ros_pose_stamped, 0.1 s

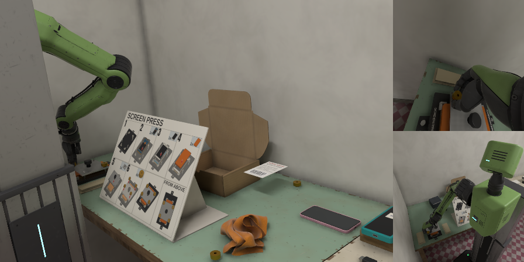R 262 -414 53, -4 3 -100, 79 -62 -5, 22, tips 15 29 125, 24 66 125, 6 65 126, -10 40 62. Base. Camera -1047 456 528, 60 -76 -26, -80 -59 -10
pose: {position: {x: 0.2618, y: -0.4137, z: 0.0526}, orientation: {x: -0.899, y: -0.437, z: 0.012, w: 0.020}}
gripper: {position: 0.0216}
thumb: {thumb_x: 0.0147, thumb_y: 0.0288, thumb_z: 0.1247}
index: {index_x: 0.0243, index_y: 0.0656, index_z: 0.1254}
middle: {middle_x: 0.0060, middle_y: 0.0652, middle_z: 0.1257}
ring: {ring_x: -0.0098, ring_y: 0.0403, ring_z: 0.0624}
base: {forward: 0.0000, left: 0.0000, turn_left: 0.000}

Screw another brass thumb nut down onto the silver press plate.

pose: {position: {x: 0.2619, y: -0.4146, z: 0.0520}, orientation: {x: -0.828, y: -0.560, z: 0.002, w: 0.006}}
gripper: {position: 0.0197}
thumb: {thumb_x: 0.0146, thumb_y: 0.0305, thumb_z: 0.1251}
index: {index_x: 0.0242, index_y: 0.0636, index_z: 0.1256}
middle: {middle_x: 0.0065, middle_y: 0.0640, middle_z: 0.1254}
ring: {ring_x: -0.0099, ring_y: 0.0401, ring_z: 0.0663}
